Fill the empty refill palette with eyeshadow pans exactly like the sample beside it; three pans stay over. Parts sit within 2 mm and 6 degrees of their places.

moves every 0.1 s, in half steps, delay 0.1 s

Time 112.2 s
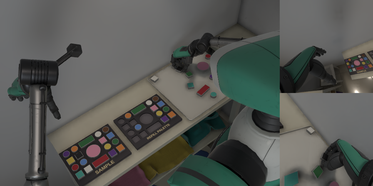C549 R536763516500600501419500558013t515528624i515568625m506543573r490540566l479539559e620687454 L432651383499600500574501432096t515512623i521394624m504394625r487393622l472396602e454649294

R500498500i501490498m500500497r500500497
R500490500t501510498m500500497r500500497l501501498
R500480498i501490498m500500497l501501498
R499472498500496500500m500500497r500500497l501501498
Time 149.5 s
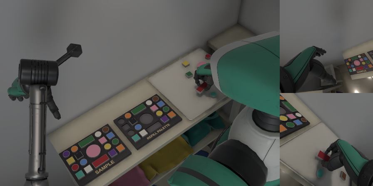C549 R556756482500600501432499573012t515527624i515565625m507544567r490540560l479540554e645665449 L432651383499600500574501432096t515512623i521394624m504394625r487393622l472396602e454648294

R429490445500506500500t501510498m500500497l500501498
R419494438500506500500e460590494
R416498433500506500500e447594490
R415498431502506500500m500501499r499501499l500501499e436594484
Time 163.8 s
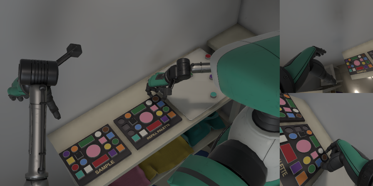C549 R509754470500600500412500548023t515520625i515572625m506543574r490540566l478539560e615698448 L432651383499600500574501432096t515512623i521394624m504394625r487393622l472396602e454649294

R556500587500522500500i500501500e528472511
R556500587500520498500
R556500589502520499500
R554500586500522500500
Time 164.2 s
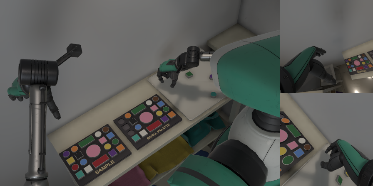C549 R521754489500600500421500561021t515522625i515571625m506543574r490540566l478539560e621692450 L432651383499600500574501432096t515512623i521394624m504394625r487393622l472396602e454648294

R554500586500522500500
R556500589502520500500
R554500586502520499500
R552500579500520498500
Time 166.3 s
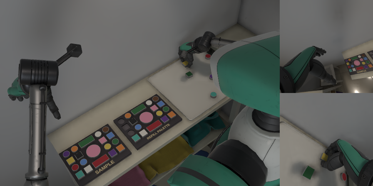C549 R544763525500600500447500585016t515525624i516570625m506543574r490540566l478539559e620692451 L432651383499600500574501432096t515512623i521394624m504394625r487393622l472396602e454648294

Rt501507498i501493499m500500498r500501498l500500498
Rt501511497i502489498m500500497r500500497l500500497
R500492500i501491498r500500497l501500497
R498482500m500500497r500500497l501501497
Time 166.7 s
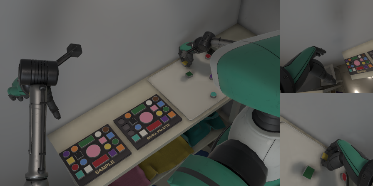C549 R544763525500600500447500585011t516529623i516567625m506543571r490541564l479539558e620692451 L432651383499600500574501432096t515512623i521394624m504394625r487393622l472396602e454648294

R497472497i500491498m500500497r500500497
R494468492m500500497r500500497l500500498
R483472477m500500497r500501497l500500498e511488505
R469478461500498500500
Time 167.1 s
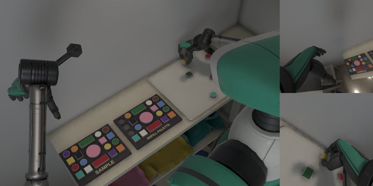C549 R543758524500600500447500585011t516529623i515567625m507544568r490540560l479540555e621690451 L432651383499600500574501432096t515512623i521394624m504394625r487393622l472396602e454648294

R453486442t500509498m500500497r500501498l500501498
R442492429
R435498417i502491498m500501498r500501498l500501498
R429498414500498500500
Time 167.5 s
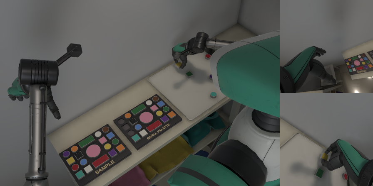C549 R534754513500600501447499585011t515529624i515566625m507544565r490541558l479541552e621691451 L432651383499600500574501432096t515512623i521394624m504394625r487393622l472396602e454649294

R427498413
R427498413m500501499r499501499l500501500e459526490
R427498413
R429498414500498502500
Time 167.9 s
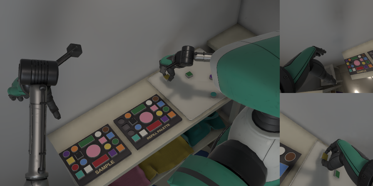C549 R519754494500600501446499584011t515529624i516567625m507545564r490542556l478541551e614697449 L432651383499600500574501432096t515512623i521394624m504394625r487393622l472396602e454649294

R429500414
R429500414498498500500
R427498413
R429500414500498500500e436520477
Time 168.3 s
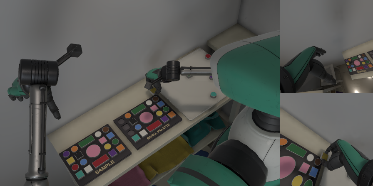C549 R503754476500600500445500584012t515529624i516567625m507545563r490543556l478542551e602704444 L432651383499600500574501432096t515512623i521394624m504394625r487393622l472396602e454649294

R429498414e434516475
R431498414e431514470
R431498416500498500500e430512466
R434500421e433508464
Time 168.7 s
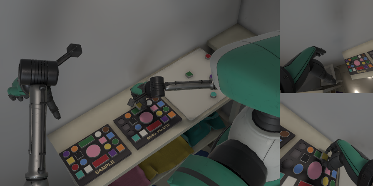C549 R488754457500600501444500583012t515529624i516566625m507545563r490543556l478542551e588708438 L432651383499600500574501432096t515512623i521394624m504394625r487393622l472396602e454649294

R445506432
R458512448
R473518468500498502500
R486520484
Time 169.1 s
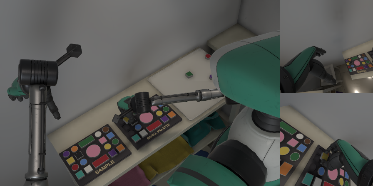C549 R475756442501600501444500583012t515529624i516566625m507545563r490543556l478542551e575709431 L432651383499600500574501432096t515512623i521394624m504394625r487393622l472396602e454649294

R498516493
hold
Rt502509498
R500498500
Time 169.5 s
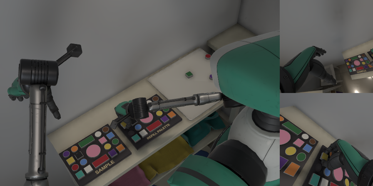C549 R474759440500600500443500582012t515529624i516566625m507545563r490543556l478542551e574710429 L432651383499600500574501432096t515512623i521394624m504394625r487393622l472396602e454649294

hold
hold
R502506499500504500500
R505512497500506500500
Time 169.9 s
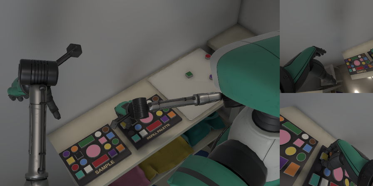C549 R474759440500600500443500582012t516529624i516567625m507545563r490543556l478542551e574710429 L432651383499600500574501432096t515512623i521394624m504394625r487393622l472396602e454649294

R505514497
R502510499
R500506500
hold
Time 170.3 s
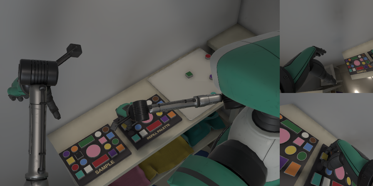C549 R474761440500600500445500584012t516529624i516567625m507545563r490543556l478542551e574711428 L432651383499600500574501432096t515512623i521394624m504394625r487393622l472396602e454649294

hold
hold
hold
R500498500500498500500
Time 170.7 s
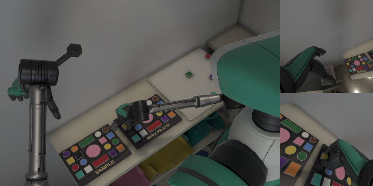C549 R474762440500600500445500584012t516529624i516567625m507545563r490543556l478542551e574711428 L432651383499600500574501432096t515512623i521394624m504394625r487393622l472396602e454649294

R500496500500496500500
R502498500500496500500
R501502502
hold
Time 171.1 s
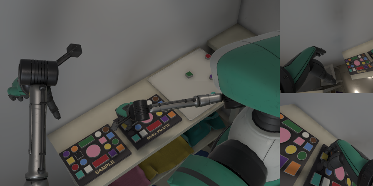C549 R474761440500600500443500582012t516529624i516567625m507545563r490543556l478542551e574711428 L432651383499600500574501432096t515512623i521394624m504394625r487393622l472396602e454649294

R500502500
hold
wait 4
Rt500504499i500495499
R500500500t500499500i500499500
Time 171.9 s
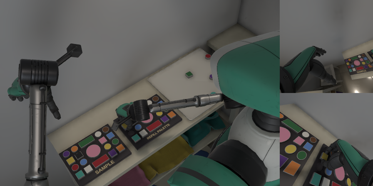C549 R474762440500600500443500582012t516529624i516566625m507545563r490543556l478542551e575711428 L432651383499600500574501432096t515512623i521394624m504394625r487393622l472396602e454649294

R500498500i500501500
R500496500t500499500i500502500
R500490500t500499500
R501484502
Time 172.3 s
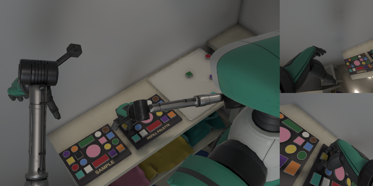C549 R474761440500600500443500582015t516527624i515568625m507545563r490543556l478542551e574711428 L432651383499600500574501432096t515512623i521394624m504394625r487393622l472396602e454649294

R503476503
R507472506t500497500i500502500m500499503r500499502l500499502
R518474519t500496500m500499506r500499504l500499503
R533480533i500502500r501497505l501498505e532494529
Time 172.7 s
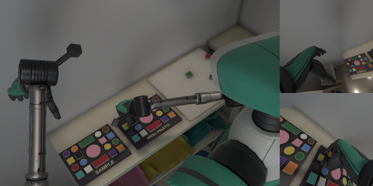C549 R475756441500600500443500582017t516525624i515570625m507545564r490542557l478541552e575710430 L432651383499600500574501432096t515512623i521394624m504394625r487393622l472396602e454649294

R550490548m500500506r500499506l501499503e549494535
R561494559m500500505r500500504e561494534
R569498567i500501500m500499505r500500504l501499503e570490532
R573498570m500500502r500500502e574486533
